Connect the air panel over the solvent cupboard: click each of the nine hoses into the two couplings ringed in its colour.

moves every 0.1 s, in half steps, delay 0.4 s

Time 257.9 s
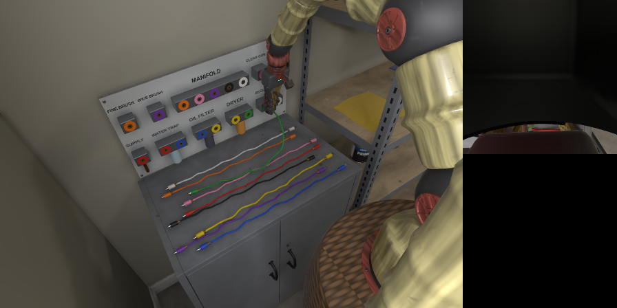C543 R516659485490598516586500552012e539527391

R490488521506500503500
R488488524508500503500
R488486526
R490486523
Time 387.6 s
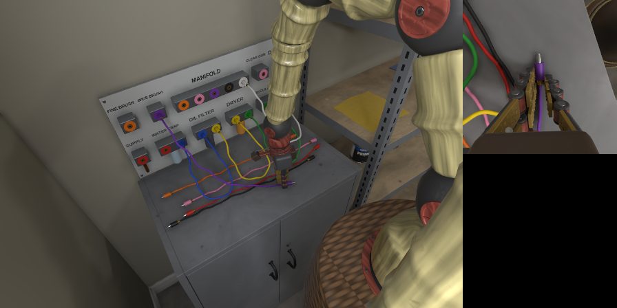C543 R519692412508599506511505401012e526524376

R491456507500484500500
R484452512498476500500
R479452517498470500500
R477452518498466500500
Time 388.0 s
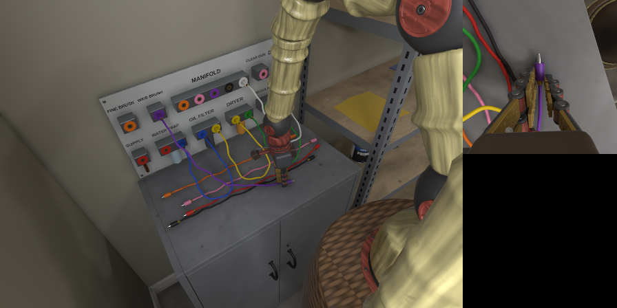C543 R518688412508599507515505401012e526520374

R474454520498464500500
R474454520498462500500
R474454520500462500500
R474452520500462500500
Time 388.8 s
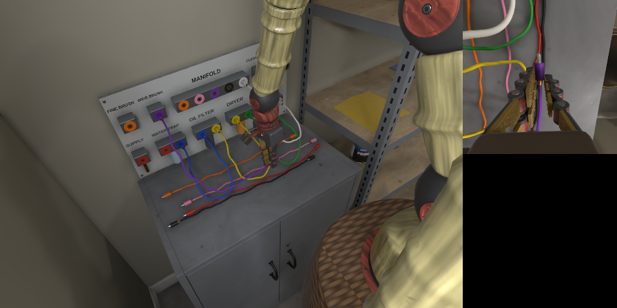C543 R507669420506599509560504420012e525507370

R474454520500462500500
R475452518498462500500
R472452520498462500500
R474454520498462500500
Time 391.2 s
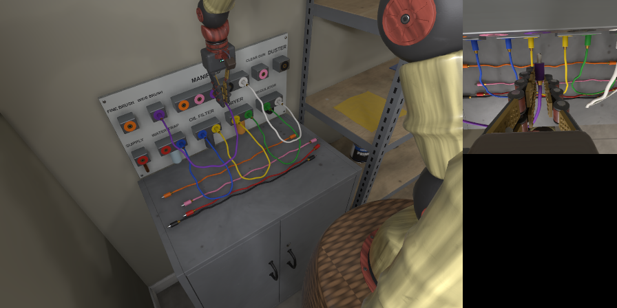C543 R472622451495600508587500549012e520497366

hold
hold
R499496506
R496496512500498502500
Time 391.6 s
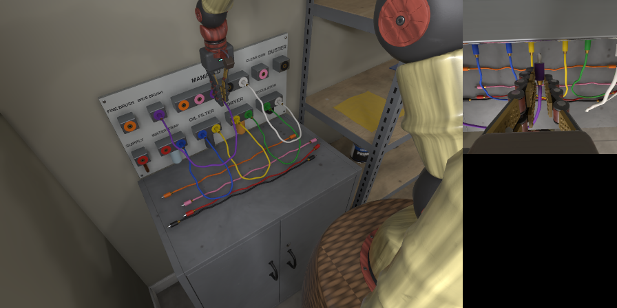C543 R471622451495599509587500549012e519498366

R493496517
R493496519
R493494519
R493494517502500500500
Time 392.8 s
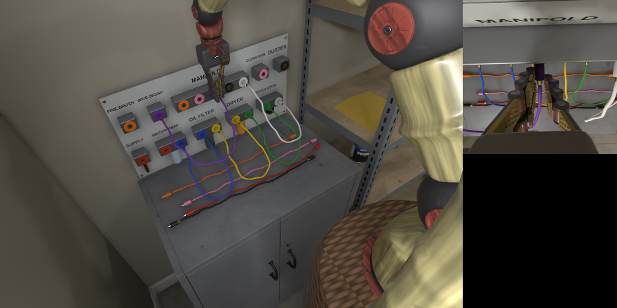C543 R468622458494599509587501550012e517503371

R491488519507500505500
R499492508504500503500
R504494499502500502500
R507496493
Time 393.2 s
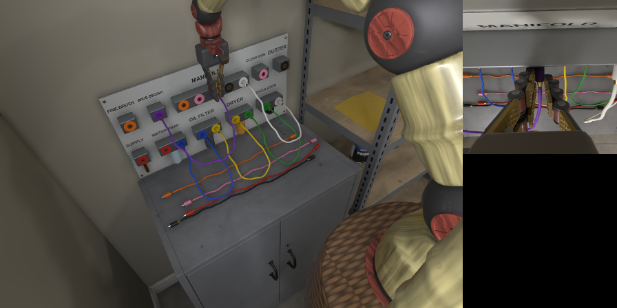C543 R467622459495599509586500550012e516506373

R507496493502500500500
R507496493500500500500
hold
hold
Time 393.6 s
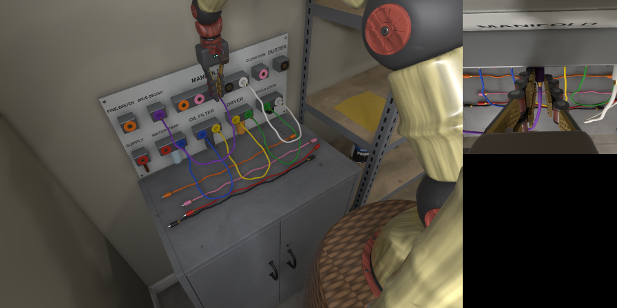C543 R467622459494599509586501550012e517503371

R505496497500500500511
R502496498
hold
hold
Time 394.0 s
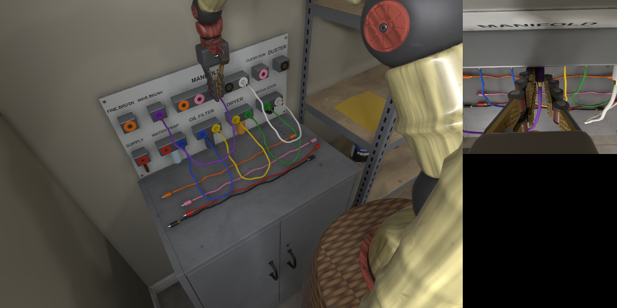C543 R467622459494599509586500551012e517502371

hold
hold
R504492499
R507484495
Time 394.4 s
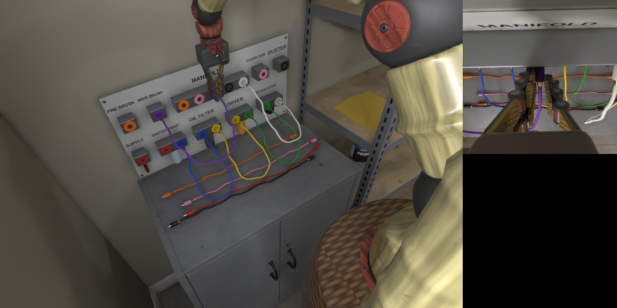C543 R467622459494599509586500551015e517502371

R510470489
R513462484
R518468487500504500500
R528482492500510500500
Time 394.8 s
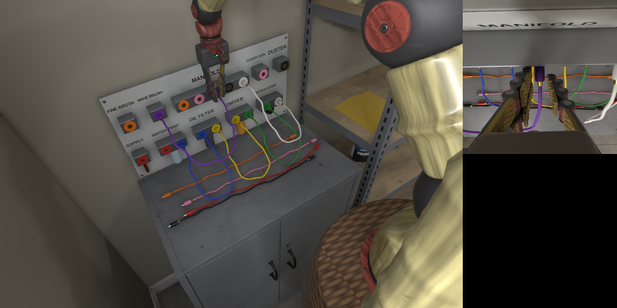C543 R467621459494599509586500551023e518502370

R546494493498518500500
R562496492498524500500
R581496489498532500500
R591496487498536500500
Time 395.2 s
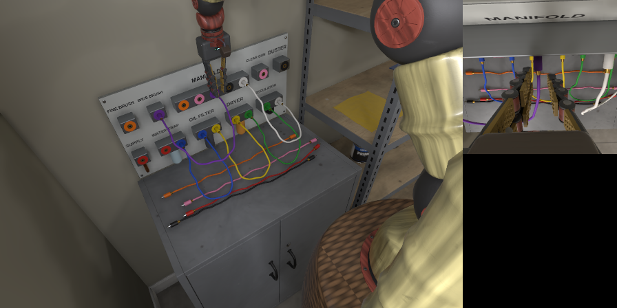C543 R470615456494599510587500549023e519498367

R596498485498538498500
R596504484496538497500
R593508487496538499500
R593514489496538499500
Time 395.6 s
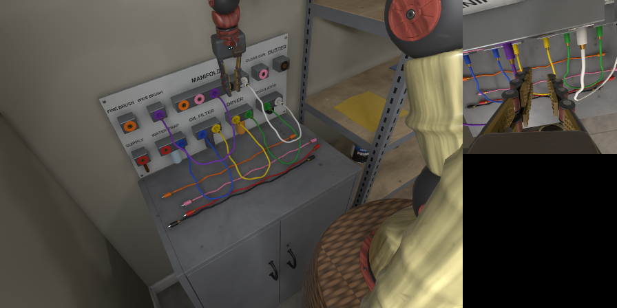C543 R484615455496600509595501531023e525494366

R589524488496538497500
R584536485498538498500
R575546488498538500500
R569558487498538500500
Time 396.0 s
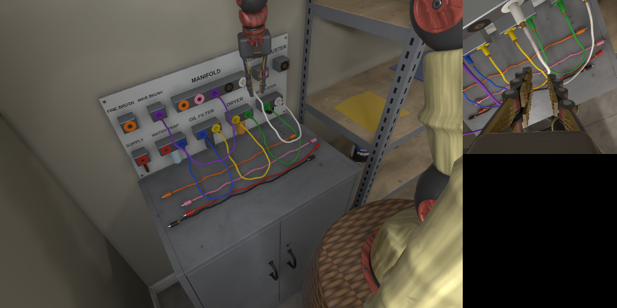C543 R503617452499600508600501503023e533490364

R562566490498538500500
R560570490498538500500
R560570490498538500500
R560570490498538500500
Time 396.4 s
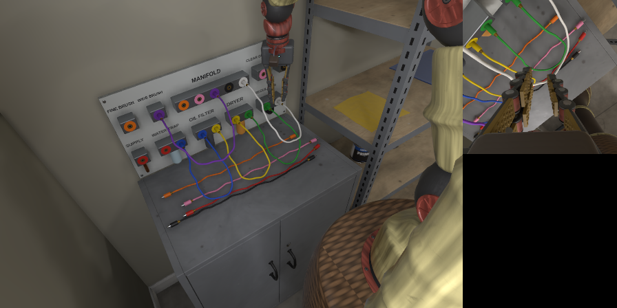C543 R522628450501600505596501472023e541492367

R559568489500538500500
R559570487500538502500
R559570489500538502500
R557572489498538502500
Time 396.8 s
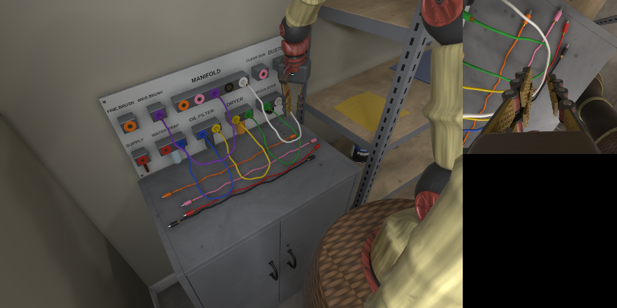C543 R534643448502600503584500446023e546498373

R550572492500536500500
R544576491500534500500
R532576493500530500500
R521574493500522500500
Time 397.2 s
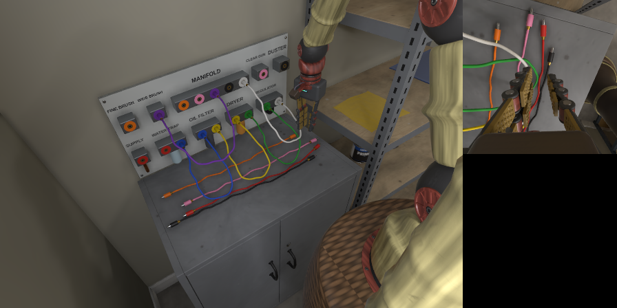C543 R545657447501600501569500427023e550505379

R511566496500514500500
R505556495
R501536496502502500500
R499520494
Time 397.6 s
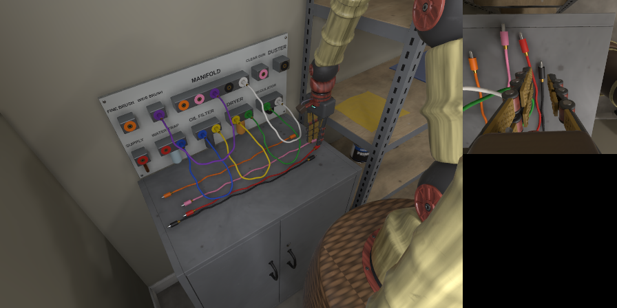C543 R553674446500600500549500413023e555515386

R498506498
hold
hold
R500496498
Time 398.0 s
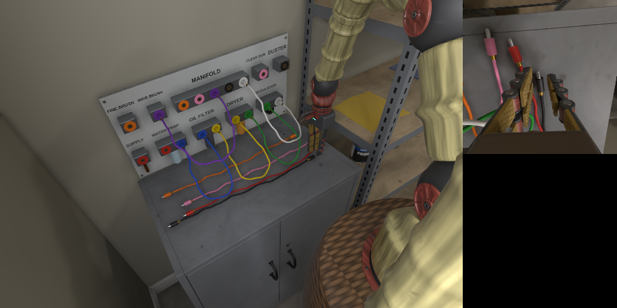C543 R555685445500600500545500411023e556525391

hold
hold
R496496497
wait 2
R499496496
hold
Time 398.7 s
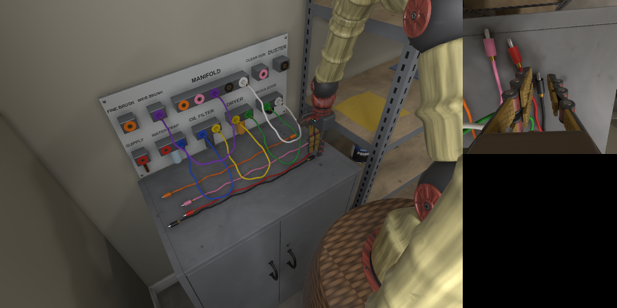C543 R555686445500600500545500411023e556526391

hold
R489502490500494500500
R480508485500488500500
R481516483502488500500
R488520486502492500500
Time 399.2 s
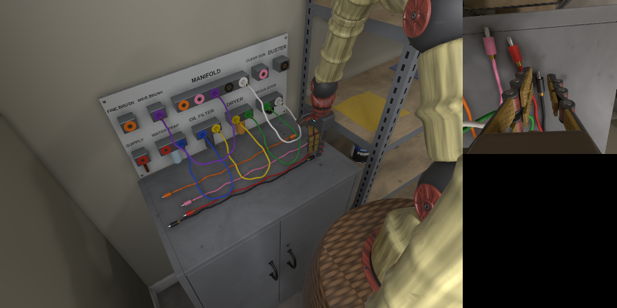C543 R554686445500600500545500411023e556526391

R497518483500496500500
R505510485
R507502485
R503502484502500498500
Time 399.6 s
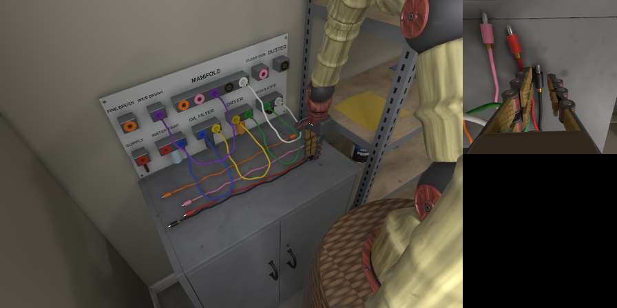C543 R551689442500600500552500414023e554528392

R494502485507500495500
R487500484510500491500
R483500483510500491500
R484500485509498493500
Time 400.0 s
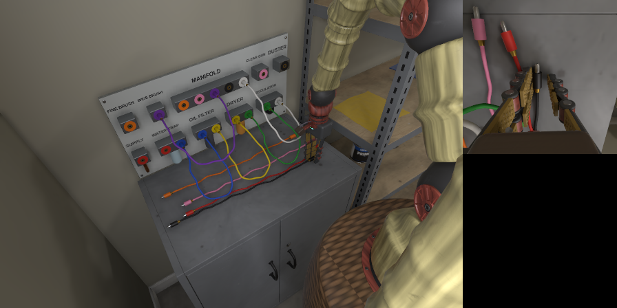C543 R552690440500600502552502415024e554527391

hold
hold
hold
R500500498498506500500
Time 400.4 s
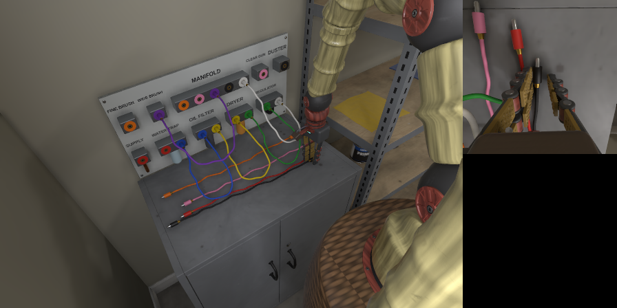C543 R549690438504599509552506415023e550526389

R498500500500510500500
R498504502500510500500
R498506502500510500500
R500508500
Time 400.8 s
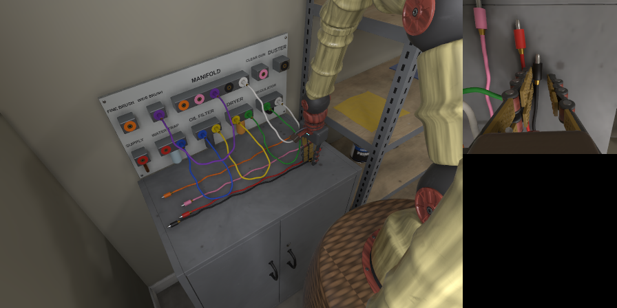C543 R549690438505599509552506415023e550526388

R502512498498504498477
hold
R503510496498500498500
hold
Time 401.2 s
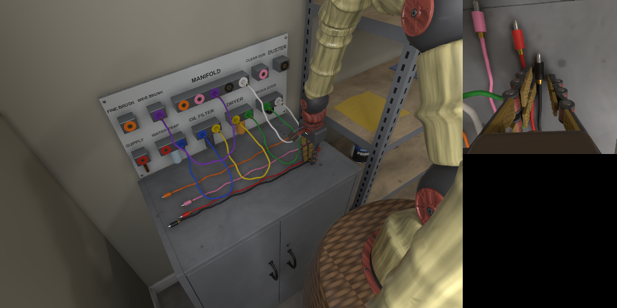C543 R548690439504599510546506412023e549526389

hold
R505510493
hold
hold
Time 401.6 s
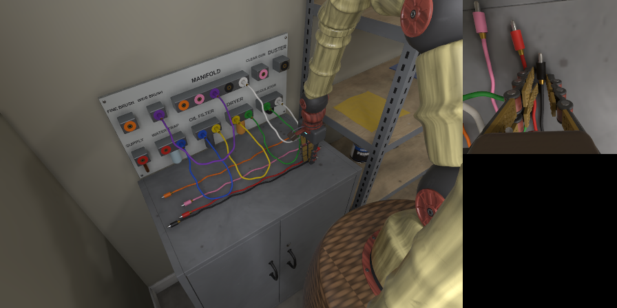C543 R547691440504599510546506411014e549527389

hold
hold
hold
hold
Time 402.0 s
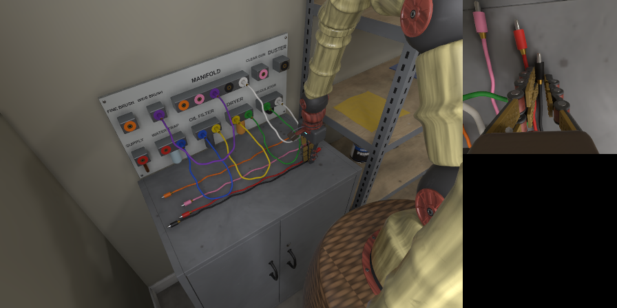C543 R547691439504599510546507411013e549527389

R503504496500500498510
R501498496500500500500
R500496498
R500492498
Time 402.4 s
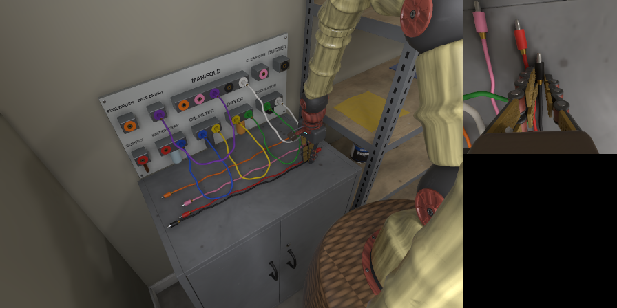C543 R547691439504599510546506411012e549527389

R500488498
R501482496
R501476496
R500472498
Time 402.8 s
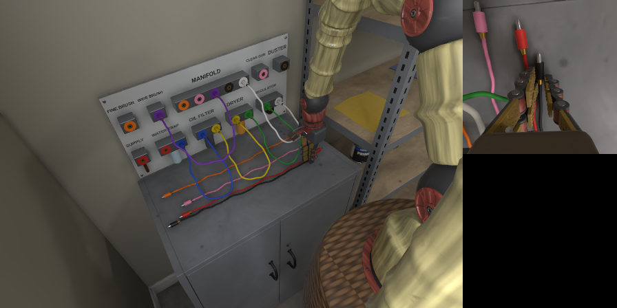C543 R547690440504599509546507411014e549526389

R504480501
R510488502
R517492505
R523490508
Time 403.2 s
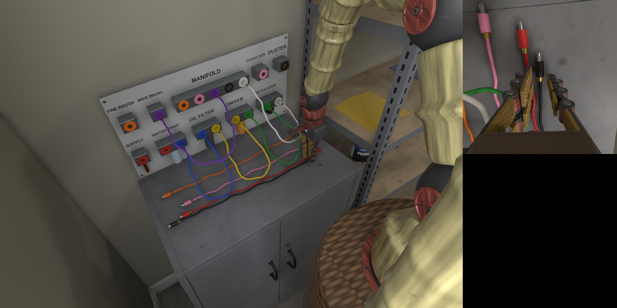C543 R547686439504599510546507411023e549523387

R527488509500500498500
R527488507
R519490505
R512494502
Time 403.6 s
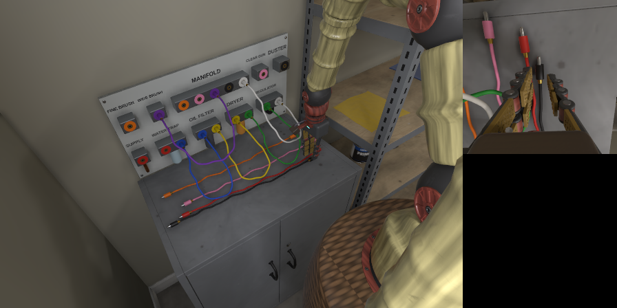C543 R551685441504599509546506411023e552522387

R506496501
hold
R498496498
hold
